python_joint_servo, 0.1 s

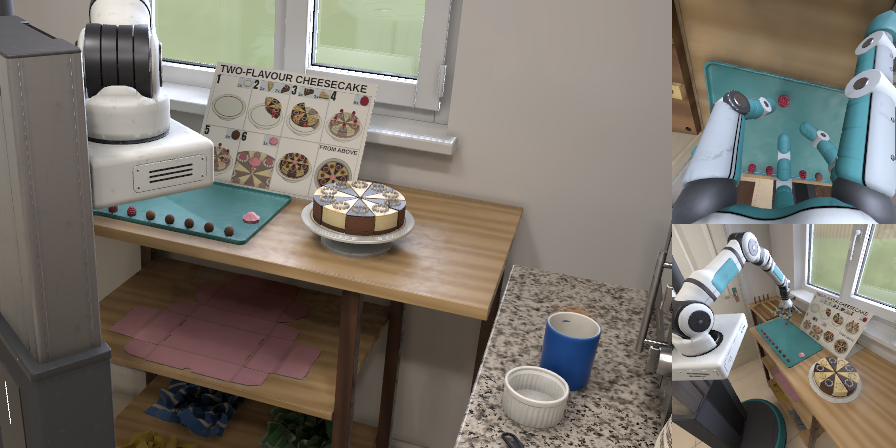R joints -63 59 75 0 46 162, 353 575 79, 1 0 -100, -14 -99 0, 42, tips 0 -29 146, 109 -36 132, 17 24 146, -17 23 147, -109 -35 133. Torso joints 849. Base. Camera -438 -1146 727, 58 71 -41, 79 -61 6
arm.servo_j([-1.100, 1.027, 1.305, -0.006, 0.804, 2.819])
arm.gripper.move(0.042)
arm.move_thumb(0.000, -0.029, 0.146)
arm.move_index(0.109, -0.036, 0.132)
arm.move_middle(0.017, 0.024, 0.146)
arm.move_ring(-0.017, 0.023, 0.147)
arm.move_little(-0.109, -0.035, 0.133)
torso.move(0.849)
base.move(0.000, 0.000, 0.000)

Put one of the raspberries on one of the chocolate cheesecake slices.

arm.servo_j([-1.100, 1.043, 1.296, -0.006, 0.798, 2.820])
arm.gripper.move(0.038)
arm.move_thumb(0.000, -0.026, 0.146)
arm.move_index(0.114, -0.037, 0.128)
arm.move_middle(0.015, 0.021, 0.146)
arm.move_ring(-0.015, 0.020, 0.147)
arm.move_little(-0.113, -0.036, 0.129)
